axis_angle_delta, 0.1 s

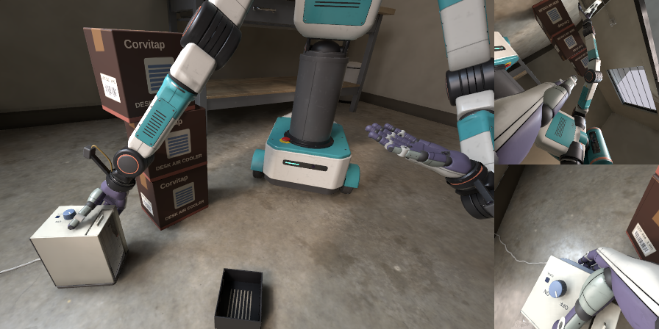R 586 -528 142, 76 -32 -56, -64 -47 -61, 93, tips 15 -16 120, 21 107 117, 4 109 120, -12 109 117, -28 105 96. L 420 187 456, 4 -35 93, 33 89 32, 27, tips 56 -104 74, 27 -141 92, 5 -150 97, -17 -142 92, -40 -121 80. Camera 919 -44 575, -85 -19 -49, -24 97 5

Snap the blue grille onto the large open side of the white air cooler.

right position: -0.2 0.2 -0.6; rotation: 0.00 0.06 1.00 0.5; thumb: 0.0 0.1 0.0; index: 0.0 0.0 0.0; middle: 0.0 0.1 0.0; ring: 0.0 0.0 0.1; little: 0.0 0.0 0.0
left position: 0.0 0.0 0.0; gripper: 2.7; thumb: 0.0 0.0 0.0; index: 0.0 0.0 0.0; middle: 0.0 0.1 0.1; ring: 0.0 0.0 0.0; little: 0.0 0.1 0.0
